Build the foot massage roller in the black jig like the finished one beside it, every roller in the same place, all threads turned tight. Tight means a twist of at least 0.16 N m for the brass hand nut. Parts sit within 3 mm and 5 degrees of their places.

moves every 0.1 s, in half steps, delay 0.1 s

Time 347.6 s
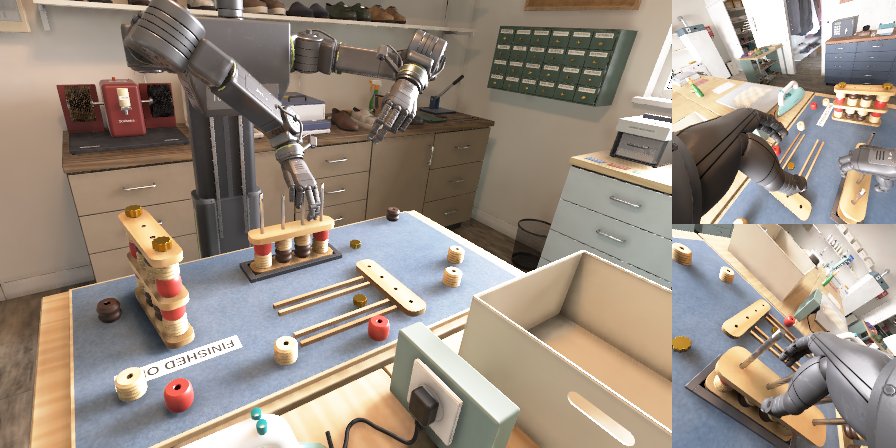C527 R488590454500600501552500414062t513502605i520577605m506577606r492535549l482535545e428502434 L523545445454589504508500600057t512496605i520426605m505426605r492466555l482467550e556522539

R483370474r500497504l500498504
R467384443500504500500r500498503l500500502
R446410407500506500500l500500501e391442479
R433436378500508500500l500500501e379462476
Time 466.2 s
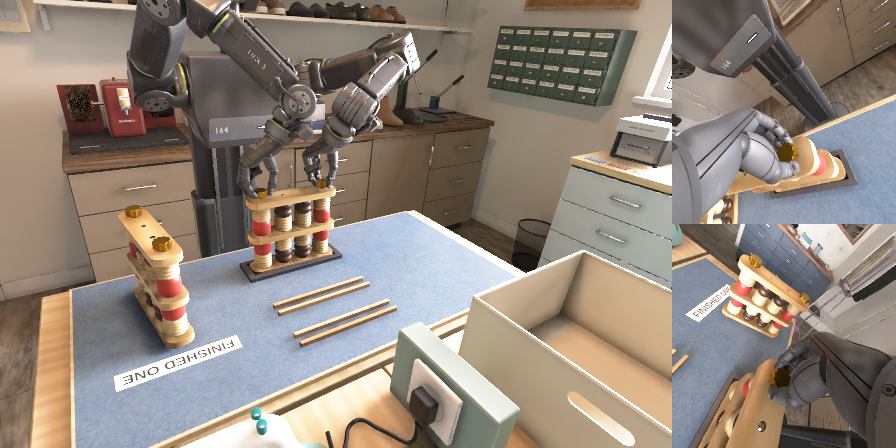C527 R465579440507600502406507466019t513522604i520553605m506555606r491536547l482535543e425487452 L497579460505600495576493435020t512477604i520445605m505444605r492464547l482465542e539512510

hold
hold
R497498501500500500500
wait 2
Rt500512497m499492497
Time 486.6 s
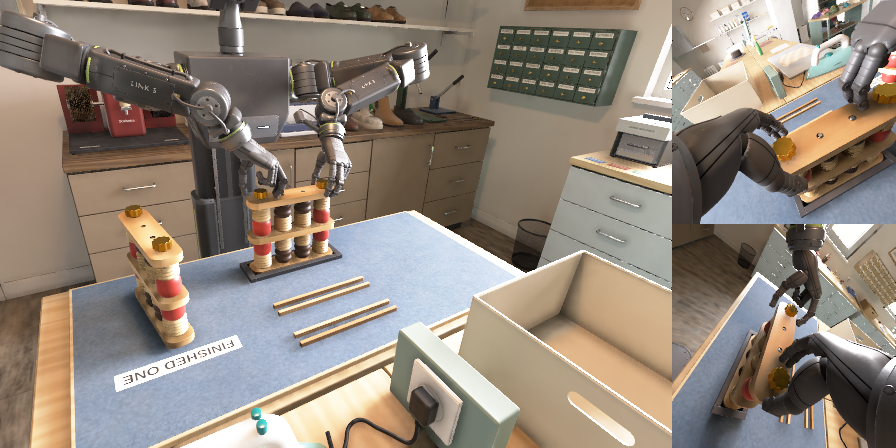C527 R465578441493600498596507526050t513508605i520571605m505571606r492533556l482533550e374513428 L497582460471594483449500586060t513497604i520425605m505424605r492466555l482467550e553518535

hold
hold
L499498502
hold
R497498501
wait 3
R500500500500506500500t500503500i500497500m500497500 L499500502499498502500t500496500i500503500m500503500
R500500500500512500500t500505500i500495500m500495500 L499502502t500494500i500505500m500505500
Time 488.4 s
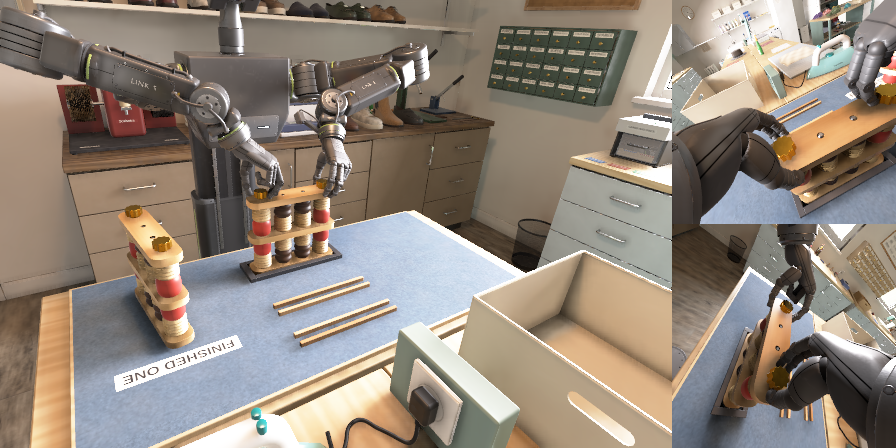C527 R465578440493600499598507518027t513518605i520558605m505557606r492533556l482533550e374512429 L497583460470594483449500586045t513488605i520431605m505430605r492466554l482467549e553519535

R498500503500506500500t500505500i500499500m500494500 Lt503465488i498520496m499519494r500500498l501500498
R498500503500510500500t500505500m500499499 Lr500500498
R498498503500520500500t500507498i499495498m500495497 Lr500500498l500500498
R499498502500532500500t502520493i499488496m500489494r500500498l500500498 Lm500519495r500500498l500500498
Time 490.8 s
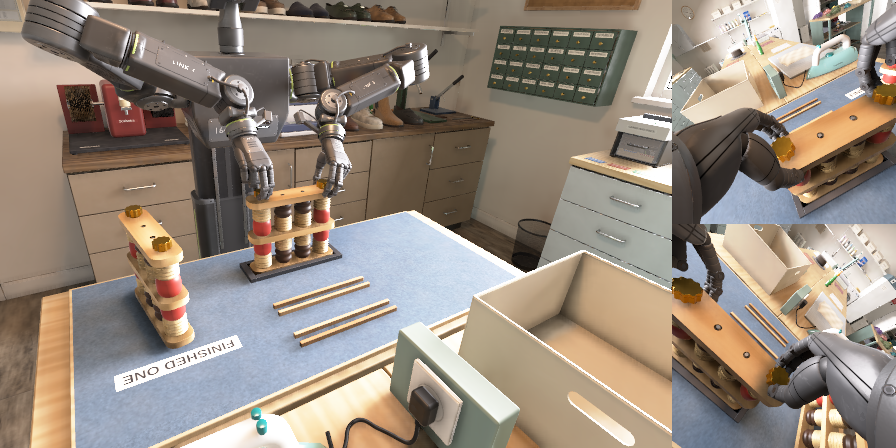C527 R465579440497600506555506416018t514522604i520554605m505552605r491535547l482535543e390502431 L497583460471594483449500586044t513488604i520431605m505431605r491464547l482465543e553518535

R500498504500540500500e540474515
R500498504500540500500e545466522
R500496504499538502500e545462527
R501496503501538503500e543468526
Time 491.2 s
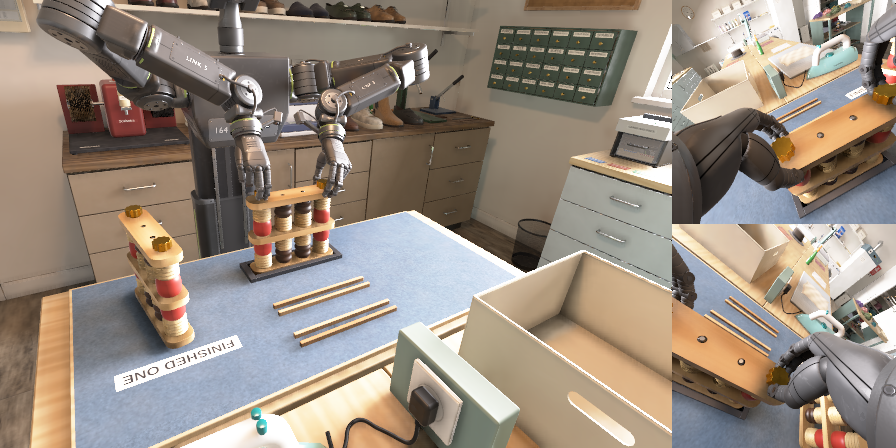C527 R465579440499600506534506406018t514523604i520554605m505552605r491536547l482535542e396497434 L497583460471594483449500586044t513488604i520431605m505431605r491464547l482465543e553518535

R501496503502538501500e542468527
R501496503502540501500e544466528
R501496503500540500500t504533484m499485493e545464534
R501496503500540500500e546466537
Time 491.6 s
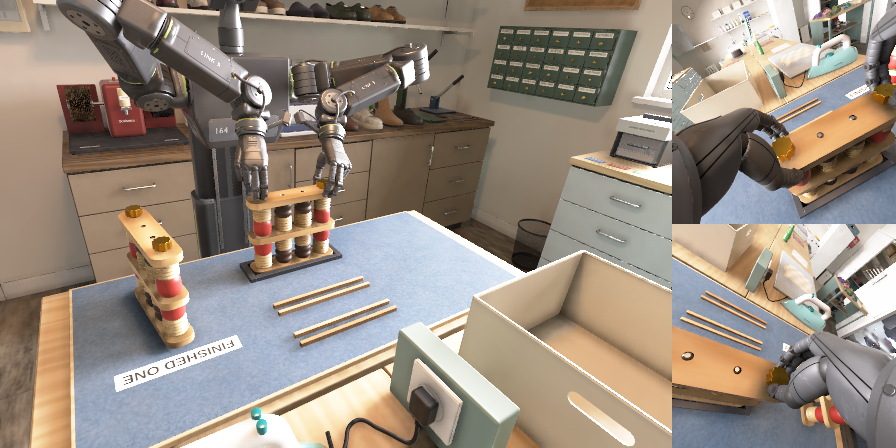C527 R465579440500600507512507401018t514523604i520554605m505552605r491536547l482535542e403492439 L497583460471594483449500586044t513488604i520431605m505431605r491464547l482465543e553518535

R500496504500540500500
R499496502502538501500
R499496502502534501500
R499496502502530501500
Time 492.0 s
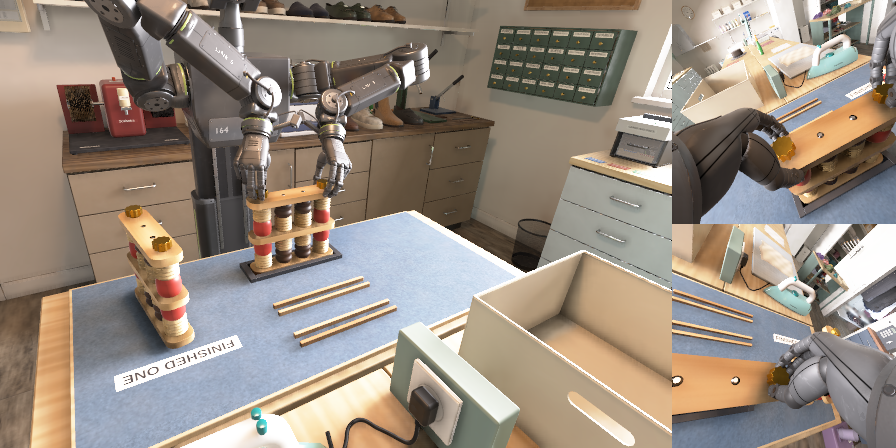C527 R465579440501600506489506401017t513523604i519555605m503551605r491536547l482535542e409489442 L497583460470594483449500586044t513488604i520431605m505431605r491464547l482465543e553518535

R498496503500522500500
R499496502500516500500
hold
Rt503530487i498483494m502487494r500501500
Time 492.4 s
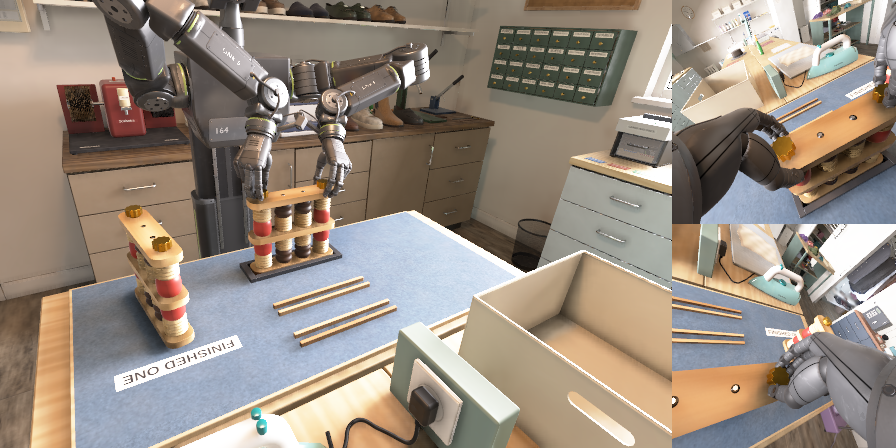C527 R465579440502600506477506403017t513523604i519555605m503551605r491536547l482535542e411489443 L497583460470594483449500586044t513488604i520431605m505431605r491464547l482465543e553518535

Rt503533484i498481492m502486493
Ri498481493
hold
Ri497482493m498484493
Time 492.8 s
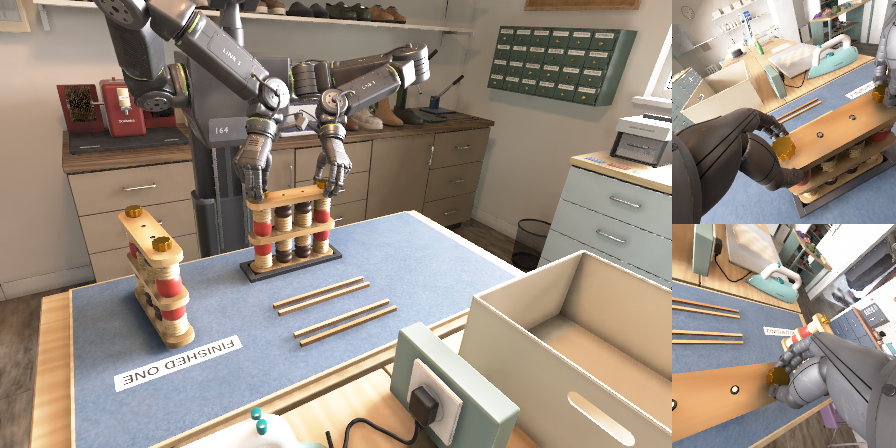C527 R465579440502600506476506403018t512523604i521554605m507553605r492536547l482535542e411489443 L497583460471594483449500586044t513488604i520431605m505431605r491464547l482465543e553518535

R501498503501496498500t503518494i498491497m498491497
R499498502501488498500t501500500i499500500m500499500
R499498502503484499500t501499500i499501500m501501500
R499498502502482501500t501499500i500502500m501501500
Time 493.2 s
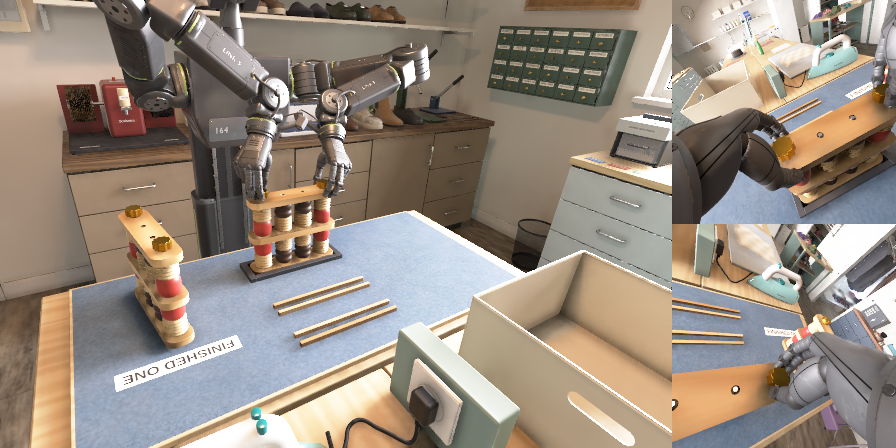C527 R465579440502600506478506403019t511522604i521554605m505553606r492536547l482535542e411489443 L497583460470594483449500586044t513488604i520431605m505431605r491464547l482465543e553518535

R501498503502468501500t500499500i500502500m501502500e482496499
R501498503500444500500t500498500i500503500m500502500
R501498503500412500500t500493500i500508500m500509499r500499503l500499503
R498498503501386498500t501494500i499506500m499510498e404530458
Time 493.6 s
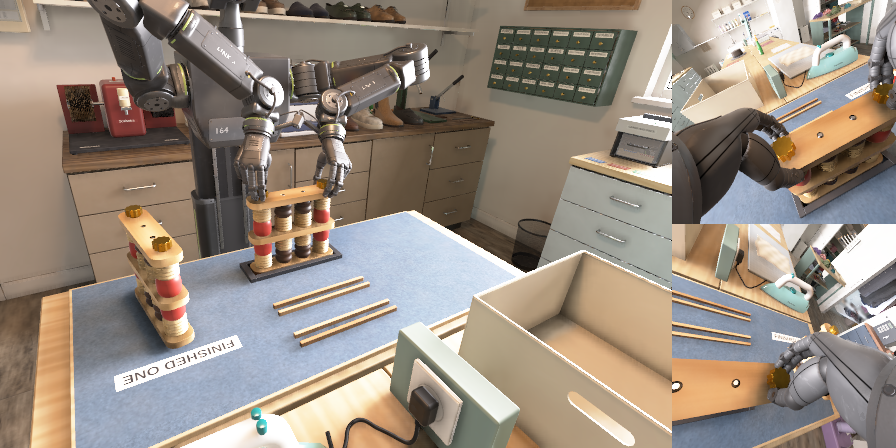C527 R465579440500600507502507400027t512518604i521558605m506558606r492536547l482535543e405489441 L497583460470594483449500586044t513488604i520431605m505431605r491464547l482465543e553519535

R498498503501370498500t501497500m499507499r500498505l500498505e378560443
R496498502501362498500m499501500r500500503l500500503e369580442
R497498501498368499500t500501500r500501503l500500502e382582455
R497500501499382497500r500500502l500500501
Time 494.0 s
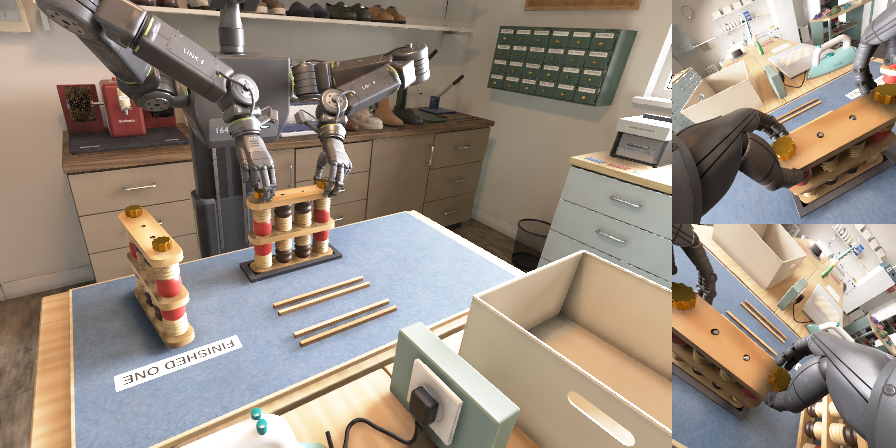C527 R465578441495600507561508421037t513514604i520563605m505565605r492535552l482533547e390496435 L497583460470594483449500586044t513488604i520431605m505431605r491464547l482465543e553519535

R499498502499406497500m500499500l500500501e437554481
R499498502499434497500
R499498502499460497500r500500501l501500501
hold
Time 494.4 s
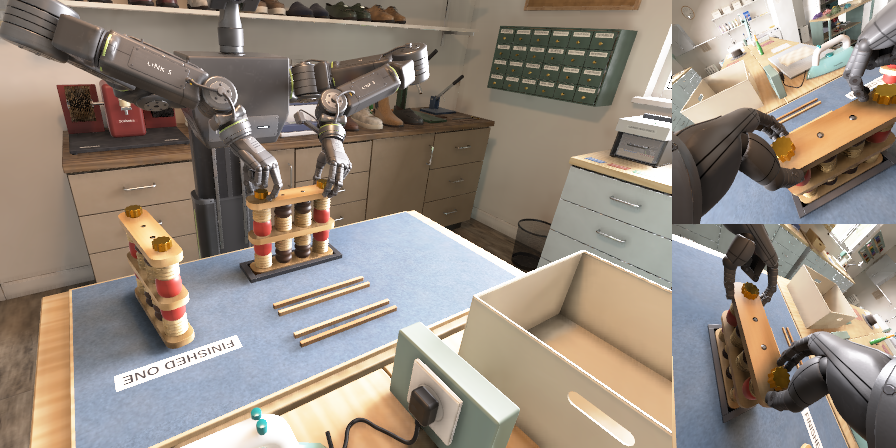C527 R465578440493600502595507469036t513515604i520563605m505564605r492535554l481534548e377505431 L497583460470594483449500586044t513488604i520431605m505431605r491464547l482465543e553519535

R499500502501492498500r500499501
hold
Rr500499501l500499501
hold
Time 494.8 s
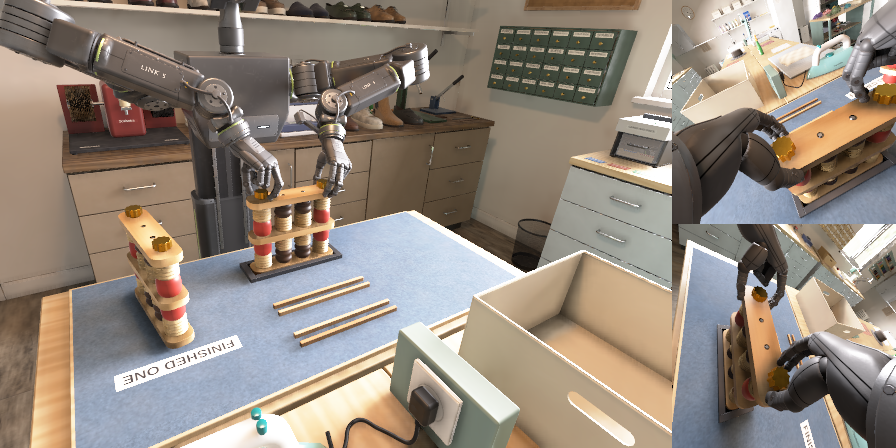C527 R465578440494600502597506478036t513515604i520563605m505564605r492534555l482533549e376507430 L497583460470594483449500586044t513488604i520431605m505431605r491464547l482465543e553518535

Rt500503500i500497500m500497500
R501498503499508502500t500505500i500495500m500495500
R502498501499514502500t500505500i500495500
R502498501499514502500t500504500i500494500m500495500
R502500501500512500500t500504500i500494500m500495500
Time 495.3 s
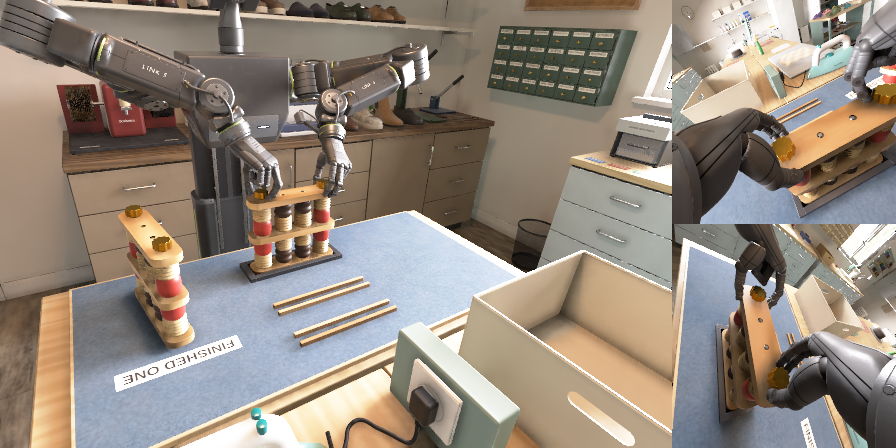C527 R465578440493600502596507474028t513519604i520559605m505559605r492534556l482532550e377506430 L497583460470594483449500586044t513488604i520431605m505431605r491464547l482465543e553518535

R499500502500512500500t500499500i500494500m500495500
R499500502500514500500m500495500
R499498502500518500500t500502500i500498500m500499500
R499498502500522500500t502516497i499493498m500495498r500500499l500500499
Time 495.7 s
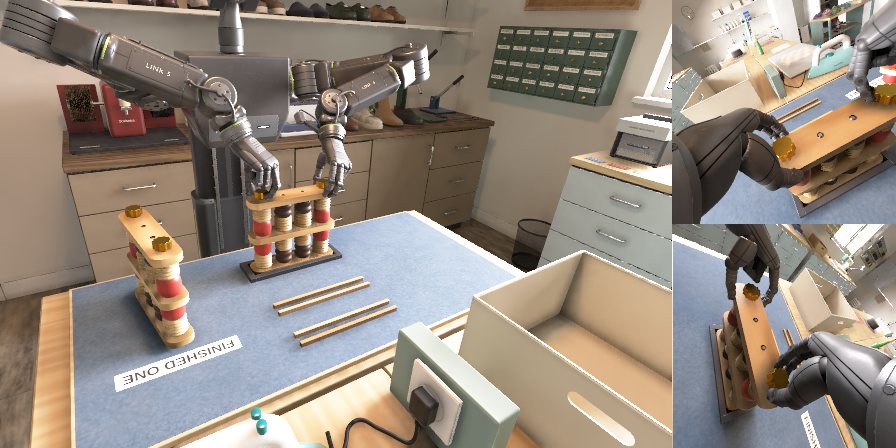C527 R466578440493600503594507466023t512518605i520554606m505554606r492534556l482532550e378506430 L497583460470594483449500586044t513488604i520431605m505431605r491464547l482465543e553518535

R496498502500528500500t503529490i498487495m499490495r500500497l501500498
R497500501500534500500t505536484i497482492m499485492
R499498502498538499500m499484492r500500497l501500498
R499498502498538499500t505534484i496482492m500483492l501500498
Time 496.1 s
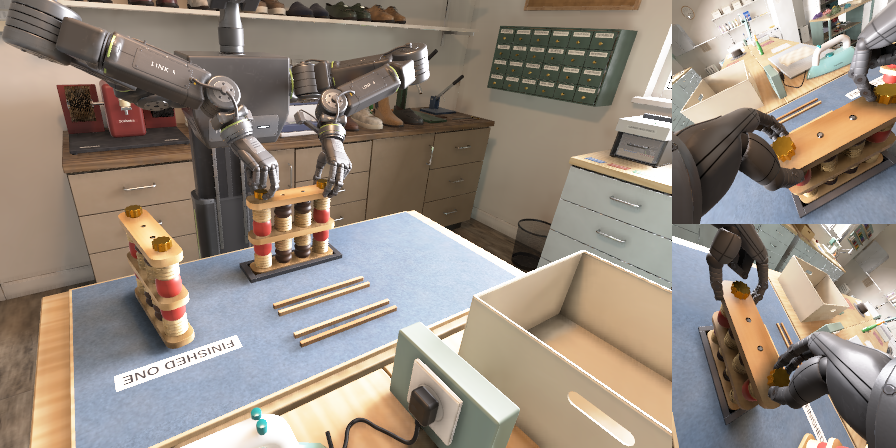C527 R465578440494600504588507453018t512522604i521552605m505554605r492533553l483532548e379506430 L497583460470594483449500586044t513488604i520431605m505431605r491464547l482465543e553518535

R499498502500538500500i496482493r500500498
R499498502500538500500m499483492r500500498l500500498
R499498502500538500500
R499498502500538500500t506535484r500500498l500500498
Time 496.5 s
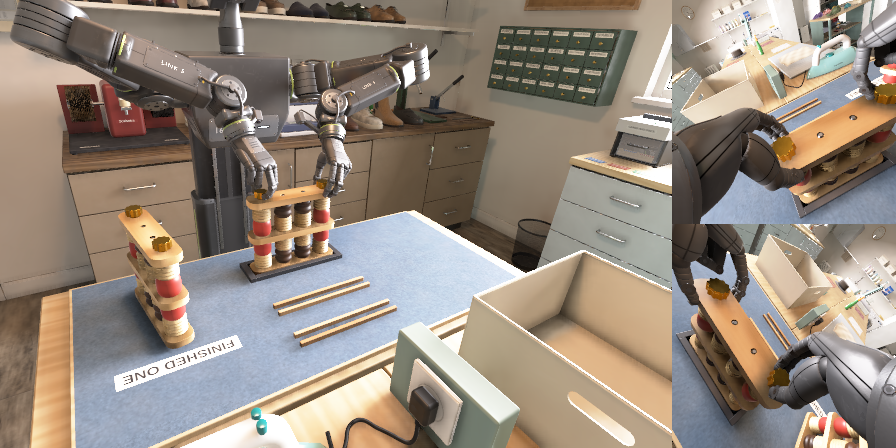C527 R466578440495600505573507432018t511522604i520552605m507554605r492533551l483533546e384505430 L497583460470594483449500586044t513488604i520431605m505431605r491464547l482465543e553518535

R499498502500538500500e532486505
R499498502499538502500
R498498503499538502500
R498498503499538502500t507535484r500501499l500501499
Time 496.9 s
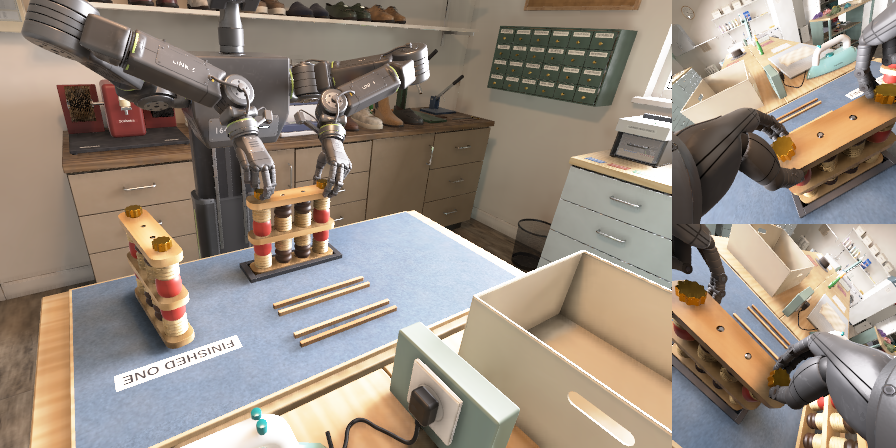C527 R466579440496600506559507419018t511522604i520552605m506554605r492533549l482533544e388503431 L497583460471594483449500586044t513488604i520431605m505431605r491464547l482465543e553518535

R498498503500538500500e538480511
R496498502500540500500e540468519
R497498501500540500500e545458527
R497498501502540501500t510535484m498482491r499501499l500501500e544458528
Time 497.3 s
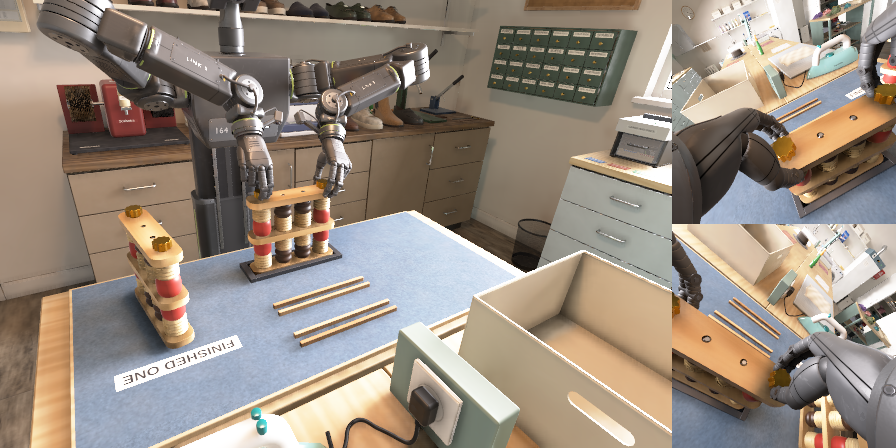C527 R466579440498600506537507407018t509522604i520551605m506554605r492534548l482534543e396498433 L497583460470594483449500586044t513488604i520431605m505431605r491464547l482465543e553518535

R497498501502538501500
R496496502500538500500e540470526
R496498502500540500500t512535484r500501499l500501499e541470529
R496496502500538500500
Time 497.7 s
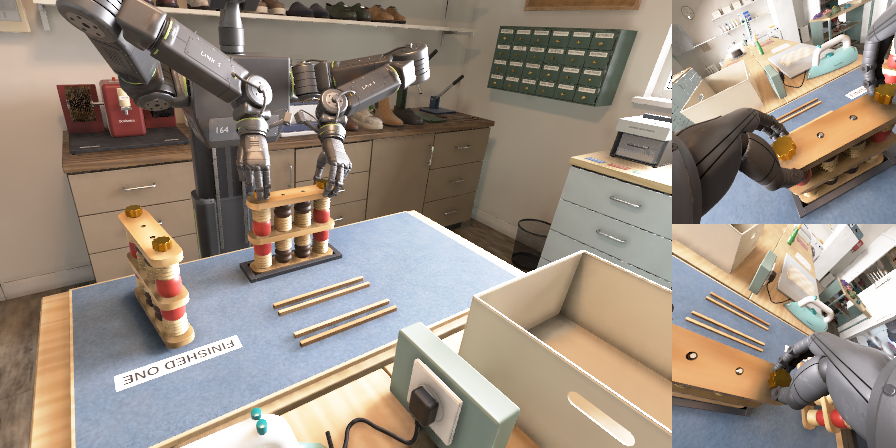C527 R466579440499600507515507401018t508522604i521551605m507554605r491535547l482534543e403493438 L497583460470594483449500586044t513488604i520431605m505431605r491464547l482465543e553518535

R496496502502532501500t514535483m497481491e530484520
R497496501502524501500
R497496501502518501500e520488514
R497496501500514500500i496482492m505487494r500501500
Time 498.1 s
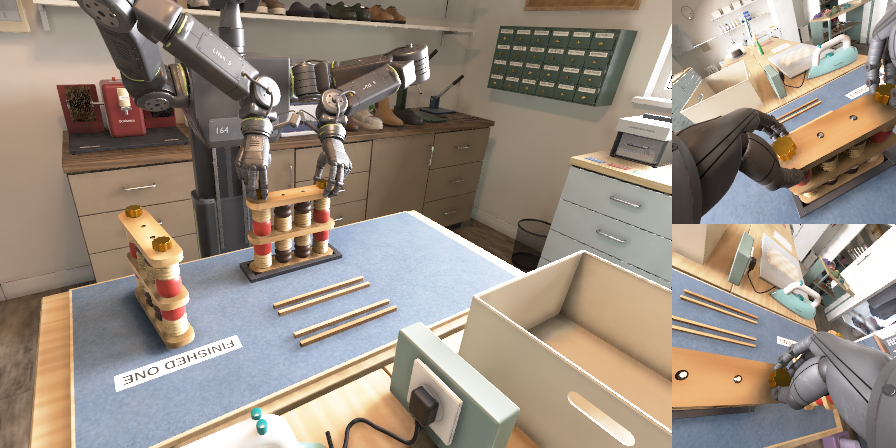C527 R465579440500600507498507400016t509523604i521551605m499551604r492536547l482535542e407490441 L497583460470594483449500586044t513488604i520431605m506431605r491464547l482465543e553518535

R497496501500514500500e517488515
R499498502500498500500e499504497
Rt509534484m502484492
R499500502
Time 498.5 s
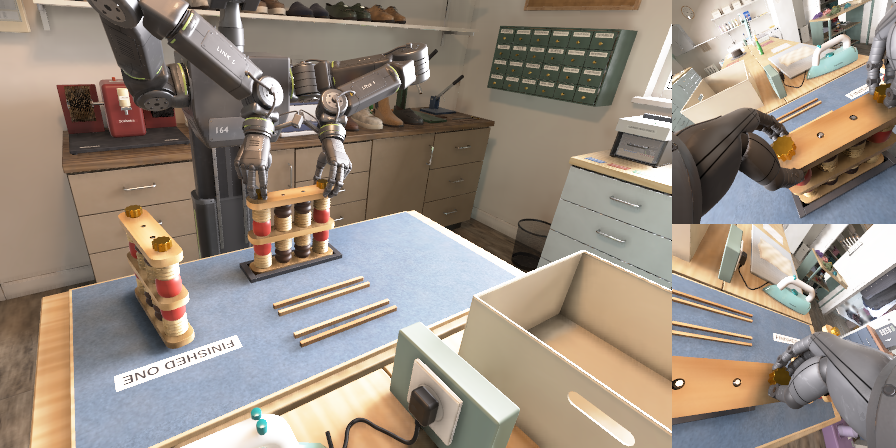C527 R465579440500600507495507400016t513523604i522551605m503553605r492536547l482535542e408489442 L497583460470594483449500586044t513488604i520431605m506431605r491464547l482465543e553518535

hold
hold
R499498502500518500500e517486517
R499498502500534500500e531482526
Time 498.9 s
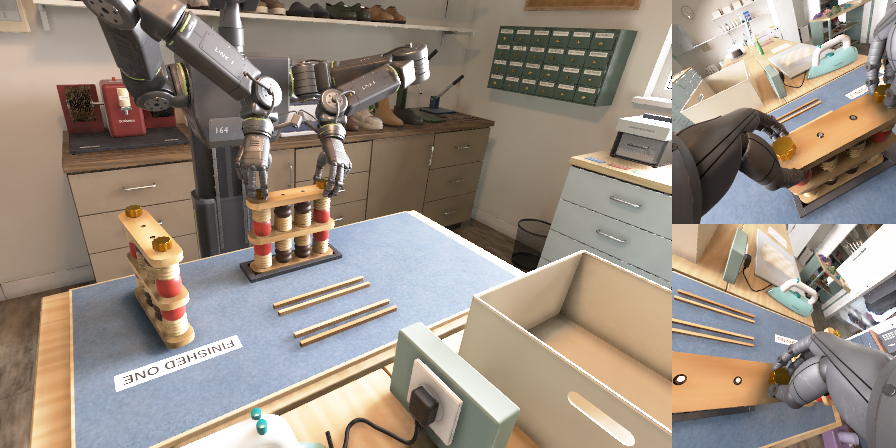C527 R465579440500600507497507400016t513523604i522551605m502553605r492536547l482535542e407490441 L497583460470594483449500586044t513488604i520431605m506431605r491464547l482465543e553518535

R499498502500542500500t507534484i495481491
R499498502502538501500
R497498501502526501500t510533484m503482491
hold
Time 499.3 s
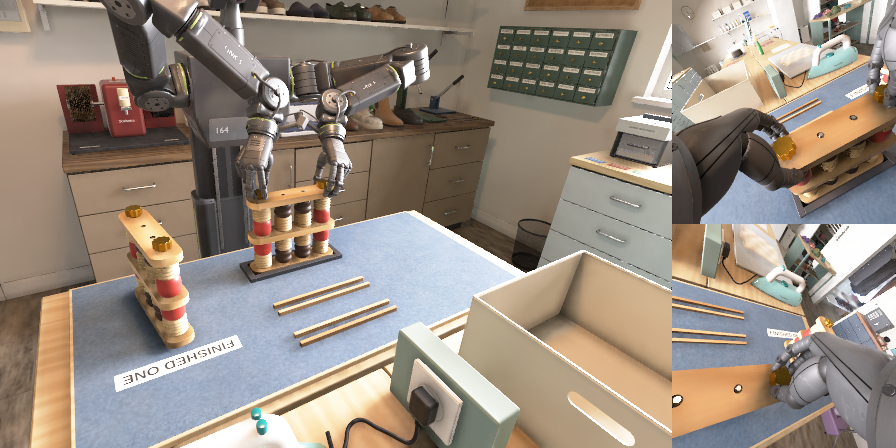C527 R466579440502600506478506403015t510524604i524549605m502554605r492536547l482535542e412488445 L497583460470594483449500586044t513488604i520431605m506431605r491464547l482465543e553518535

R497498501501506498500
Rt511534484i492481491m496482492
hold
Rt513534484i493481491m498481491
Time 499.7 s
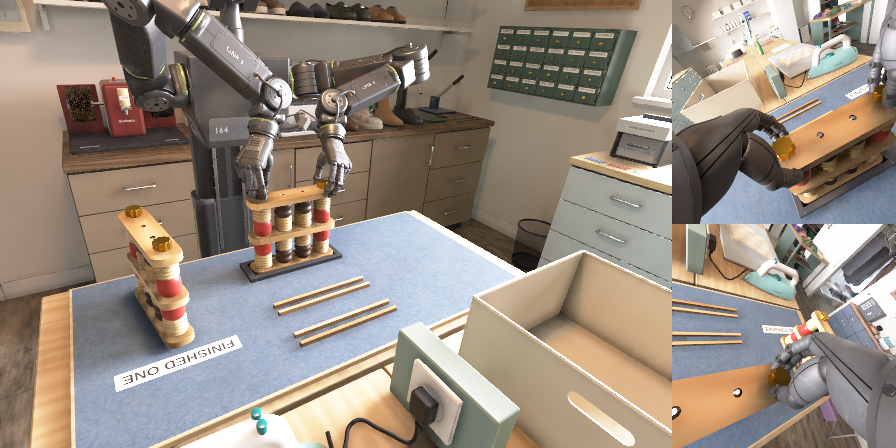C527 R465579440502600507472507404016t510523604i523550605m506555605r492536547l482535542e413488445 L497583460470594483449500586044t513488604i520431605m505431605r491464547l482465543e553518535

Ri497482492m502480490
R496498502500500500500
hold
hold
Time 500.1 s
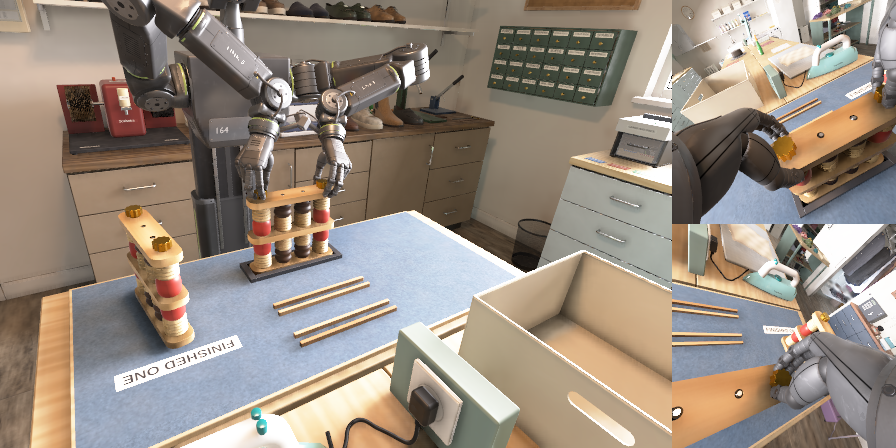C527 R466579440502600506472507404017t510523604i519551605m503555605r492536547l482535542e413488445 L497583460470594483449500586044t513488604i520431605m506431605r491464547l482465543e553518535

hold
Rt502528486i499486494m501480490
Rt494512494i501487495m500485494 Lt504461489i498515497m499514496
Rt493508496m501486494
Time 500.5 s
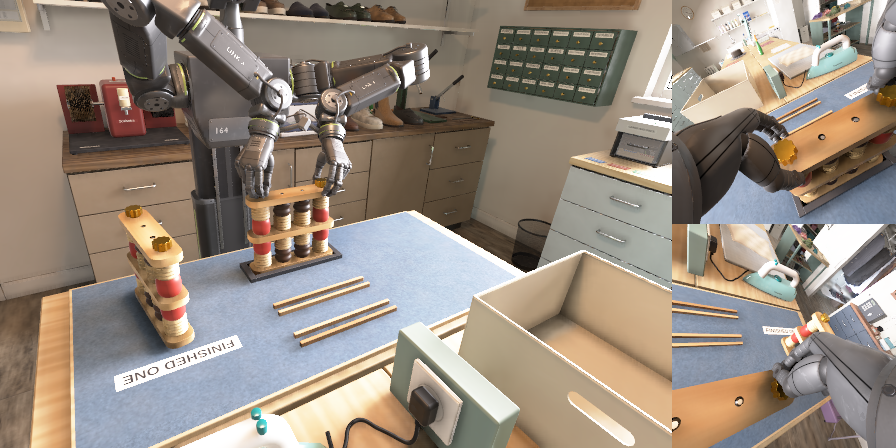C527 R466579439502600506472507404000t524547595i516544603m503549603r492536547l482535542e413488445 L497582460470594483449500586044t512491604i520435605m505434605r491464547l482465543e553518535

Rt494509496 Lt504465491i499513497m499512496
R500500507500490500500t489504497i495495497m499490495r500499501l500500501 L500500500t502483498i500506499m500506499
R500500507500474500500t486487504i497510503m498504500l501498502 L500498500t500501500i501500500m501500500
R500498507500468500500t489469506i499525504m498517501r500497505l501498506 Li500499500m501499500
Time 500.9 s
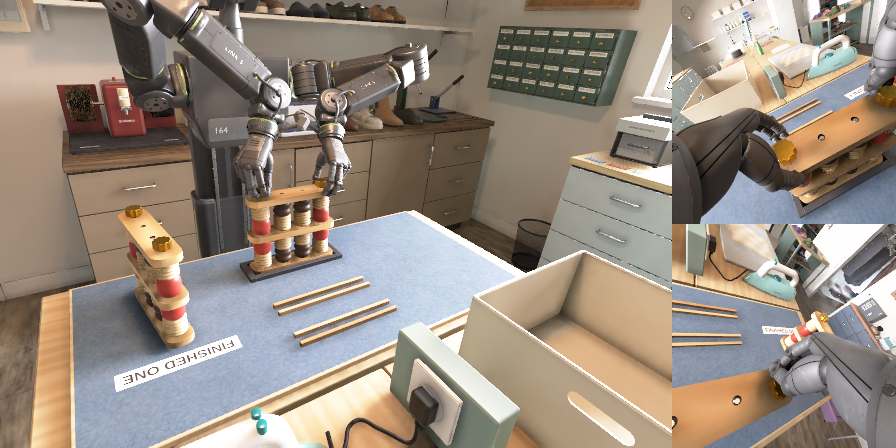C527 R465579439502600506475507403000t526544597i519542603m507549604r492536547l482535543e412488445 L497582460471594483449500586046t512492604i520434605m505434605r491464547l482465543e553518535

R499498506502470501500t492463506i501529504m499520501r500499505l501498506 L500496500t500501499i500498500m500498500
R495488504502480501500t490468503m499517501r500499504 L497482501i500497500m500497500
R495472501500488500500t492484500i500509499m499508500l500500502 L496460502t500503499i500496500m500497500
R486450501501490498500t498496500i500502499r500500502l500500501 L503432511500506500500t500507500i500491500m500491500r500500501l500500502
